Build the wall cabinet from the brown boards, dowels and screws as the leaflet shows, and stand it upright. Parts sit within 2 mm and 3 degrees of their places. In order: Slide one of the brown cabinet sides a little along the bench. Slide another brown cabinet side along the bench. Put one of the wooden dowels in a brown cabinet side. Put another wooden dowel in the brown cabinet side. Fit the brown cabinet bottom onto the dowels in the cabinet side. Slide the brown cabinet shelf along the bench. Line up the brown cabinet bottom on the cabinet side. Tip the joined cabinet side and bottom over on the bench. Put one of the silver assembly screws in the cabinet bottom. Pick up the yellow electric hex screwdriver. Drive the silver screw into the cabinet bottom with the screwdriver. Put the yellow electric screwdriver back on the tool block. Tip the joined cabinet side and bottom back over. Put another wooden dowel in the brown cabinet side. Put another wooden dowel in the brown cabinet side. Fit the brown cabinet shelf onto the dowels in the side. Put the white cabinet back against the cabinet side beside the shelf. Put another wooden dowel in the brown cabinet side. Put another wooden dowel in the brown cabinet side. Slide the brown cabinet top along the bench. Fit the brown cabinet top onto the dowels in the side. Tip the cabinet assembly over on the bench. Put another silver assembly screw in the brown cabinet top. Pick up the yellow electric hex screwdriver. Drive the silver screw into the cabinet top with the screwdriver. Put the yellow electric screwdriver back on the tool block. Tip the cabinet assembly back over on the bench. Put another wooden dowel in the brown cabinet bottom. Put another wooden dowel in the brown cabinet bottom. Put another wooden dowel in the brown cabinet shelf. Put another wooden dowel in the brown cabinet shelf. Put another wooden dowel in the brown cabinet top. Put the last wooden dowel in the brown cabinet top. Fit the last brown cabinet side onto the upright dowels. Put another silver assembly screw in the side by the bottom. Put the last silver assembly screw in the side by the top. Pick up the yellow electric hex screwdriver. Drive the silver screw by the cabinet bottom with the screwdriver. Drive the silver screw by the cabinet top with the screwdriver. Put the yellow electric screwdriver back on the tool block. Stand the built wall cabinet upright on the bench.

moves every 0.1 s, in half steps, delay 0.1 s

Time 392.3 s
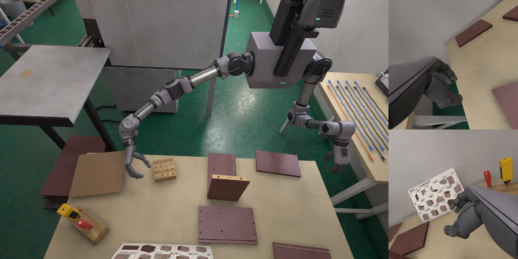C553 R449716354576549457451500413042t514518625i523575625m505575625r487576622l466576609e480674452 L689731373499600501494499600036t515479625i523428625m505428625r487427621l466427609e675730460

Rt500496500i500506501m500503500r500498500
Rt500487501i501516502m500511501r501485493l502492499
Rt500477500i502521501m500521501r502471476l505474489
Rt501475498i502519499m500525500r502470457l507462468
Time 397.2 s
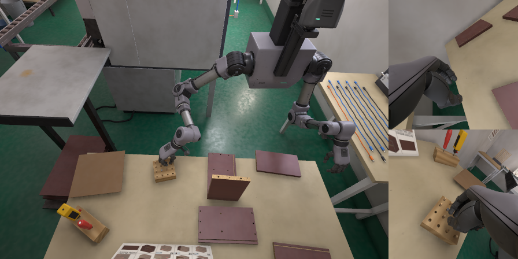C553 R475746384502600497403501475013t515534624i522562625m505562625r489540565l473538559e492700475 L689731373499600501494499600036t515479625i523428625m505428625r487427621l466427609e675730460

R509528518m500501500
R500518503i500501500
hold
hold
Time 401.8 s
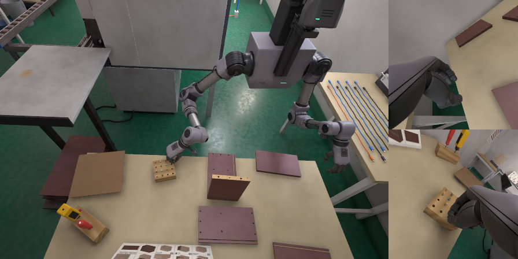C553 R486748385500600500407500464000t515542624i521556625m505553625r488542556l472539551e501710476 L689731372499600501494499600036t515479625i523428625m505428625r487427621l466427609e675730460

R590508495500466500500
R593508495500462500500
R590508495500464500500
R590508495500464497500
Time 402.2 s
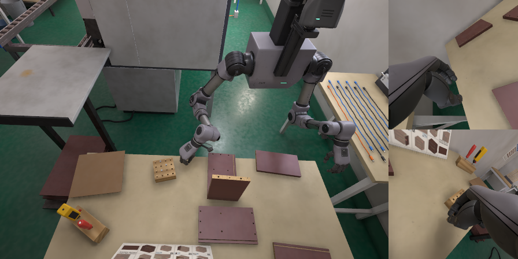C553 R505749384499600501419500441000t515542624i521556625m505553625r488542556l472539551e520722478 L689731372499600501494499600036t515479625i523428625m505428625r487427621l466427609e675730460

R590508495500464497500
R590508495500464500500
R593508495500462500500
R590510495498464499500t500508497i499493497r500501500l500501500
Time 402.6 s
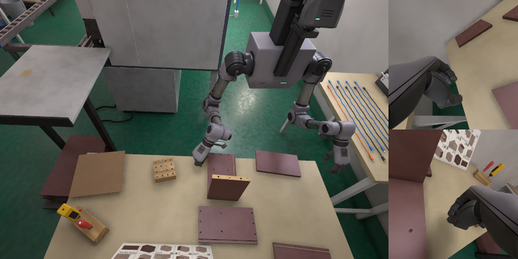C553 R525751383500600500438500421000t515542624i521556625m505553625r488542556l472539551e542730479 L689731372499600501494499600036t515479625i523428625m505428625r487427621l466427609e675730460

R582514496498468499500
R571518497500470500500
R544524498500482500500t501509497i500495499m500496498
R517526499
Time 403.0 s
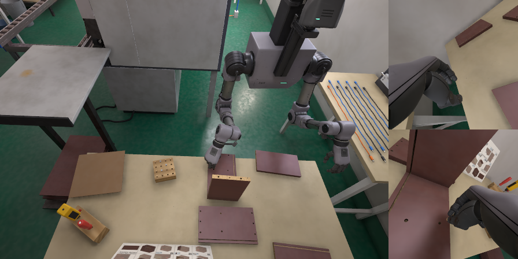C553 R539754382500600500455500411000t515541624i521555625m505553625r488543556l472540551e560731480 L689731372499600500494499600036t515479625i523428625m505428625r487427621l466427609e675730460

R500518500501498498500
hold
R499500502500500500500
hold
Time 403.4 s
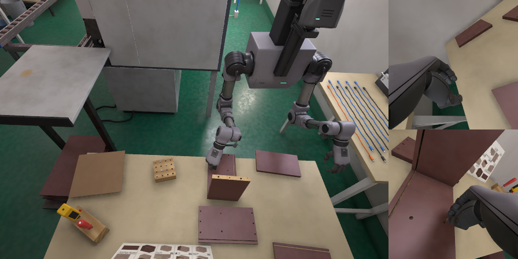C553 R539757382500600500456500410000t515541624i521555626m505553625r488543556l472540551e560731481 L689731372499600500494499600036t515479625i523428625m505428625r487427621l466427609e675730460

hold
hold
R503510503494500500500
R506518508492500501500
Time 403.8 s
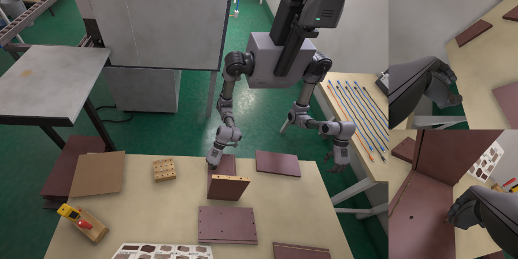C553 R540757382500600499455499410000t515541624i521555626m505553625r488543556l472540551e560731482 L689731372499600500494500600036t515479625i523428625m505428625r487427621l466427609e675730460

R505518509
R502514504
R500510497498500499500
R500508497
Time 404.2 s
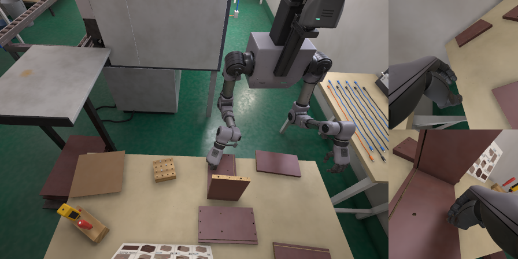C553 R540761383500600496455497411000t515541624i521555626m505553625r488543556l472540551e561731485 L689731372499600500494499600036t515479625i523428625m505428625r487427621l466427609e675730460

hold
hold
hold
R500506500
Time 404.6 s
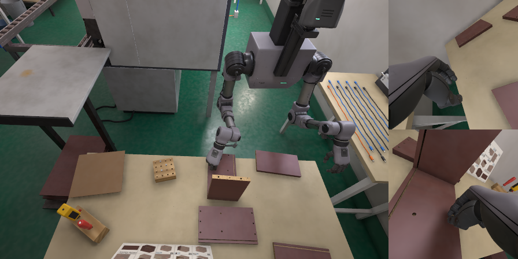C553 R540761383500600496455496411000t515541624i521554626m505552625r488543556l472540551e561731485 L689731373499600501494499600036t515479625i523428625m505428625r487427621l466427609e675730460

R500510500
Rt501505498i500498498m500500499r500499502l500499502
Rt500497500i500504500m500506501r500499505l500499504
R501502498t500491500i501508500m500510501r500496507l501498507
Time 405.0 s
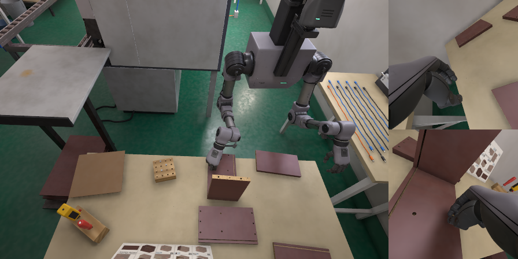C553 R540762383500600496455496411000t515540624i521555625m505554624r488542558l472539553e561731486 L689731373499600501494499600036t515479625i523428625m505428625r487427621l466427609e675730460

Rt500491500i501508500m500509501r500498507
R500498500r500499506l500499504
R499496502i500501500
R499486502
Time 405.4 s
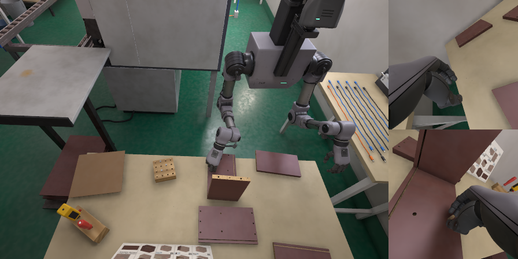C553 R540762383500600496455496411016t515531624i522563625m505563625r489540566l473538559e560731486 L689731372499600501494499600036t515479625i523428625m505428625r487427621l466427609e675730460

R498478499
R495480488503500500500
R490488481506500500500
R488496480506500500500
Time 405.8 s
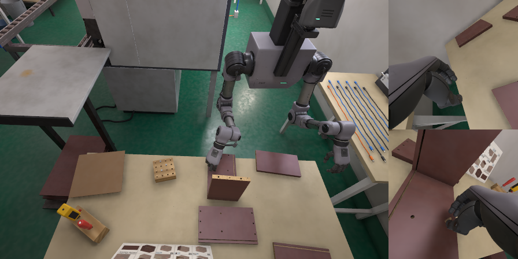C553 R539758381500600498455498411016t515531624i522562625m505563625r489540566l473538559e559731482 L689731373499600500494499600036t515479625i523428625m505428625r487427621l466427609e675730460

R490504487504500501500
R495510496
R500512503
R500518506
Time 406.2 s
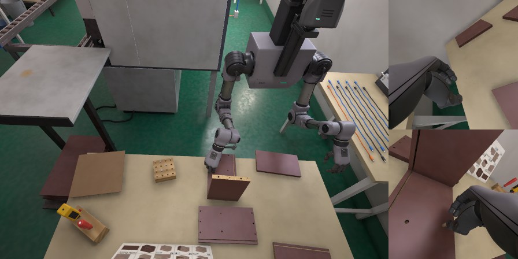C553 R538759379500600500455500411016t515531624i522562625m505563625r489540566l473538559e557731479 L689731372499600500494499600036t515479625i523428625m505428625r487427621l466427609e675730460

R500520506t500501501
R502522507
R501526508
R501526508
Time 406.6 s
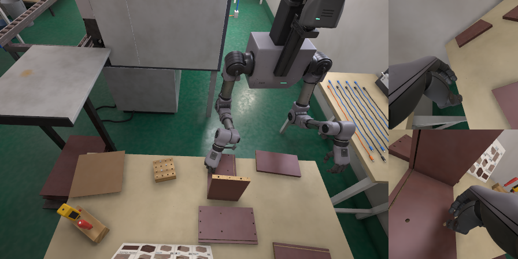C553 R538760380500600500455500411015t515533624i522562625m505563625r489540566l473538559e557731480 L689731372499600500494499600036t515479625i523428625m505428625r487427621l466427609e675730460

R501526508
Rt499498501
Rt499497501
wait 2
R500514503t499496502
R500504500t499495502
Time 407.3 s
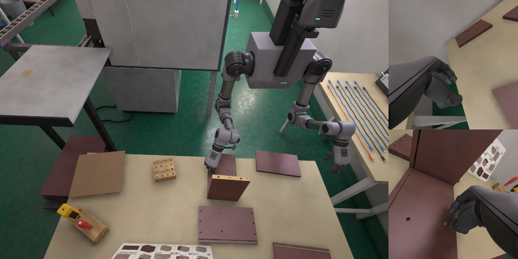C553 R538760380500600500455500411014t516533624i522562625m505563625r489540566l473538559e557731480 L689731372499600500494499600036t515479625i523428625m505428625r487427621l466427609e675730460

R500484497
R497464495500498500500t499494501i500501500m500501500
R487458487499488502500t500499499
R477468478499476502500t500501499
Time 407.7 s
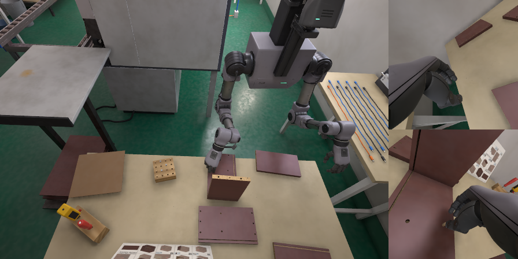C553 R538755379500600500457500410020t514528626i522563625m505563625r489540566l473538559e554732477 L689731373499600501494499600036t515479625i523428625m505428625r487427621l466427609e675730460

R471484478500468503500
R471494481500464503500
R474498484502462501500t500501500
R476498488503464503500
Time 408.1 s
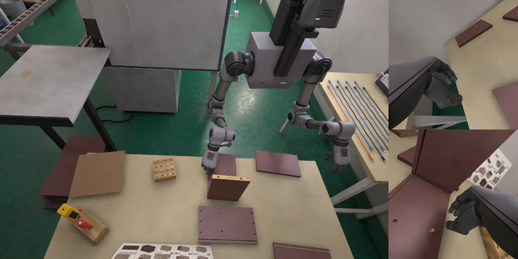C553 R532752374498600500480500402019t515529625i522563625m505564625r489540566l473538559e535728475 L689731372499600500494499600036t515479625i523428625m505428625r487427621l466427609e675730460

R478496492502464504500
R483496496502464504500
R483494499503464503500
R484494500505464504500
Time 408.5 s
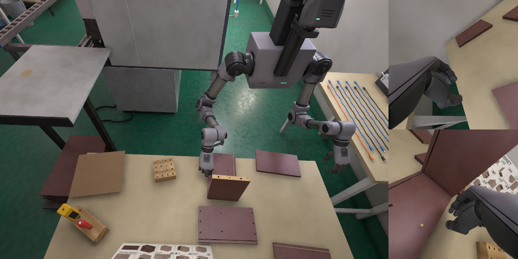C553 R527751373495600502507502400018t515530625i522563625m505564625r489540566l473538559e519722475 L689731373499600501494499600036t515479625i523428625m505428625r487427621l466427609e675730460

R483494501505462504500
R485494503503462503500
R481494505503464503500
R481494505505464504500
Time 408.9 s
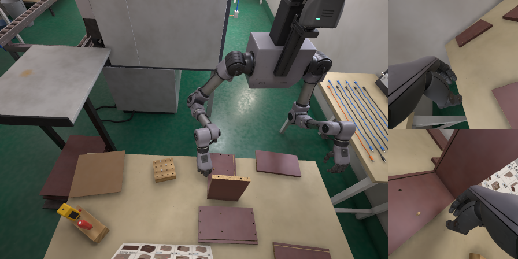C553 R524750374491600503534505406018t515530625i522563625m505564625r489540566l473538559e505713473 L689731372499600501494499600036t515479625i523428625m505428625r487427621l466427609e675730460

R478494505506464502500
R474494507507464501500
R465492507507464501500
R457490508507464501500
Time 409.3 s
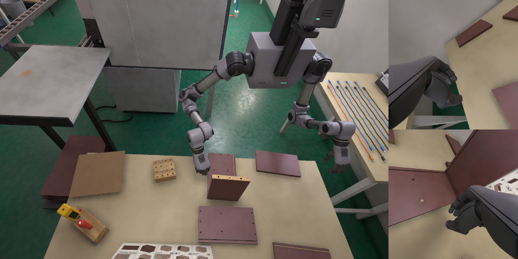C553 R518749375488599504558510419018t515530625i522563625m505564625r489540566l473538559e493702471 L689731372499600500494499600036t515479625i523428625m505428625r487427621l466427609e675730460

R445488509508464499500
R434488510510464498500
R417486514510464498500
R407484521509464495500
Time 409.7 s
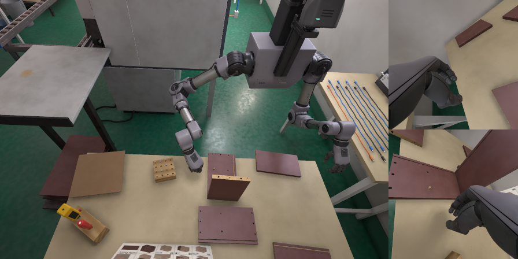C553 R505746377487599507578514439018t515530625i522563625m505564625r489540566l473538559e482685467 L689731372499600500494499600036t515479625i523428625m505428625r487427621l466427609e675730460

R405486530506466492500
R408490535503466490500
R420498543499466489500
R430506546495464488500
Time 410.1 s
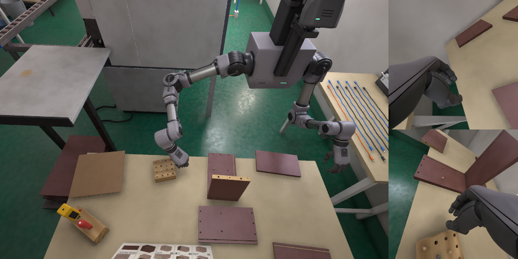C553 R485744384491599508591511461018t515530625i522563625m505564625r489540566l473538559e477671464 L689731372499600500494499600036t515479625i523428625m505428625r487427621l466427609e675730460

R442514548493466486500
R457522545490470487500
R477526528494482492500
R490528512
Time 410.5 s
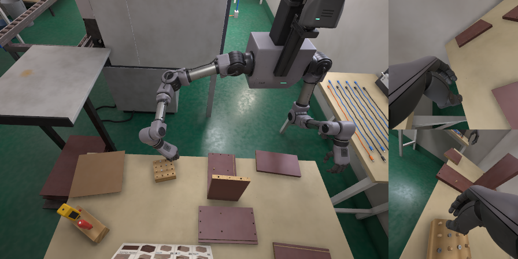C553 R475747393499600500598501482018t515530625i522563625m505564625r489540566l473538559e477671465 L689731372499600500494499600036t515479625i523428625m505428625r487427621l466427609e675730460

R502518501500498500500
hold
hold
hold
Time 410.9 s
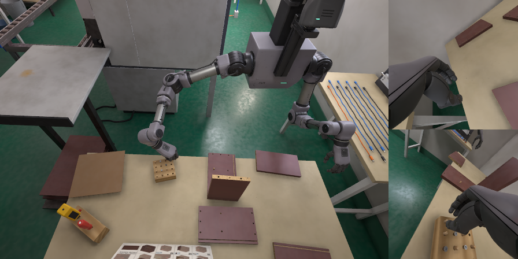C553 R474750394500600500599500484018t515530625i522563625m505564625r489540566l473538559e478674464 L689731372499600500494499600036t515479625i523428625m505428625r487427621l466427609e675730460

hold
R496522502
R492540504
R496538502
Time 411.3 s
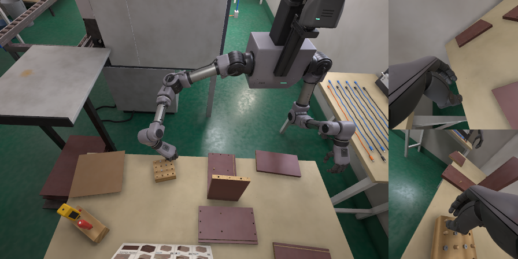C553 R473753394500600500599500484018t515530625i522563625m505564625r489540566l473538559e480679464 L689731372499600500494499600036t515479625i523428625m505428625r487427621l466427609e675730460

R500522500
R500510500
hold
R500502500
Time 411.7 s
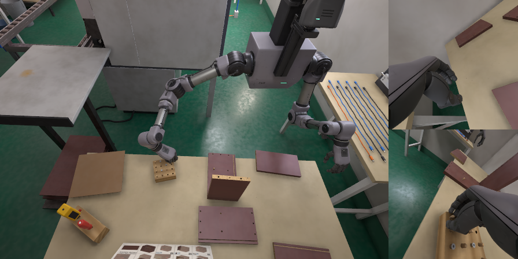C553 R473757394500600500599500484017t515531624i522563625m505564625r489540566l473538559e481682463 L689731372499600500494499600036t515479625i523428625m505428625r487427621l466427609e675730460

Rt500502500i500499500m500499500
Rt500505500i500496500m500495500
hold
R503502500501500498500t500505500i500496500m500495500
R503502500t500506499i500496500m500495500
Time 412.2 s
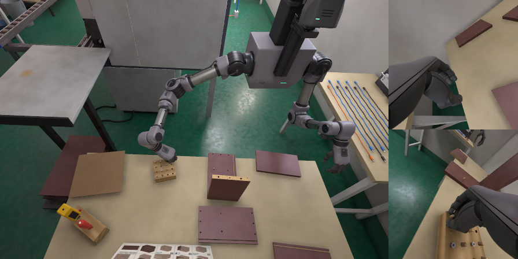C553 R473757394500600500599500484010t515534625i522560625m505559625r489540566l473538559e481682463 L689731372499600501494499600036t515479625i523428625m505428625r487427621l466427609e675730460

Rt500506499i500496500m500495500
Rt500505500i500496500m500495500
Rt500504500i500496500m500500499
Rt500501500i500498500m500499500
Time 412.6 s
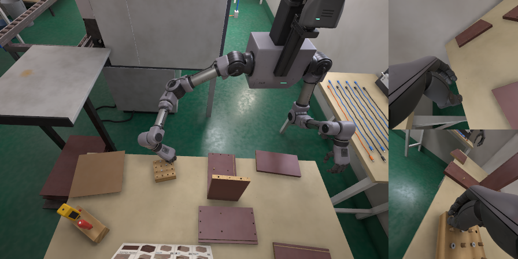C553 R473757394500600500599500484001t515539625i521556625m505555626r489540566l473538559e481682463 L689731372499600500494499600036t515479625i523428625m505428625r487427621l466427609e675730460

Rt501504498i500498499m500496498r500500499
Rt501508497i500496498m500494498r500500497l500500498
Rt501510496m500494497
Rt501508497m500495498r500500497l500500497
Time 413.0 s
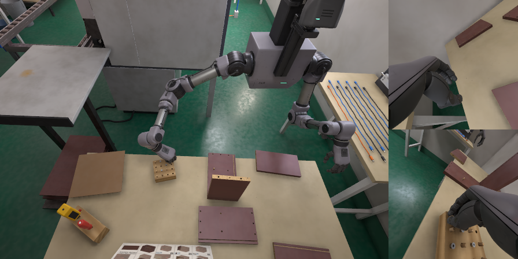C553 R473757394500600500599500484000t515540624i521555625m505554625r489540564l473538558e481683463 L689731372499600500494499600036t515479625i523428625m505428625r487427621l466427609e675730460

Rr500500497
Rt500505499m500497499r500500497l500500498
Rr500500497l500500498
Ri500497499r500501497l500500498
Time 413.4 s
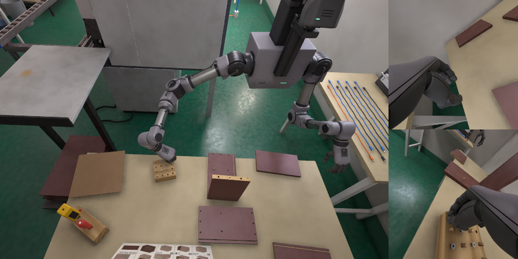C553 R473757394500600500599500484000t515540624i521555625m505553625r489540561l473538555e481682463 L689731372499600500494499600036t515479625i523428625m505428625r487427621l466427609e675730460

Rl500501498
hold
Rr500501499l500501499
hold
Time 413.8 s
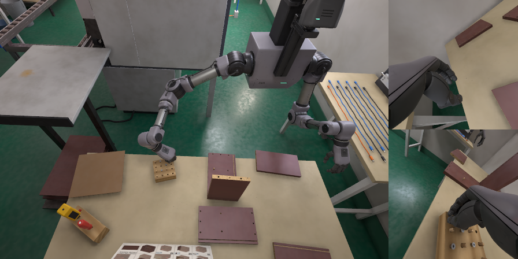C553 R473757394500600500599500484000t515540624i521555625m505554625r488541558l473539553e481682463 L689731372499600500494499600036t515479625i523428625m505428625r487427621l466427609e675730460

hold
R500494500
R500486500
R500474500
